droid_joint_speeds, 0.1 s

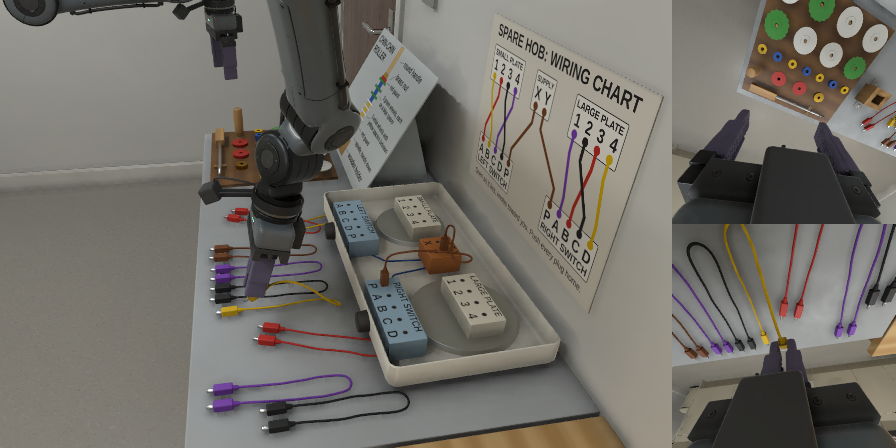R joints 38 80 -107 114 -40 -22 125, 86 -400 89, -27 5 -96, -21 -98 0, 11. L joints -38 7 -6 140 9 -101 0, 214 238 215, 0 0 -100, 0 -100 0, 94. Torso joints 786. Base. Camera -61 -1012 589, 35 77 -54, 91 -40 1

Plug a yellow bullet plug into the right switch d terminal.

[-0.24, 0.35, -0.10, 0.12, 1.28, -0.37, -0.73, 1.00, 0.01, 0.00, 0.00, 0.00, 0.00, 0.00, 0.00, 0.00, 0.000, 0.000, 0.000, 0.00]
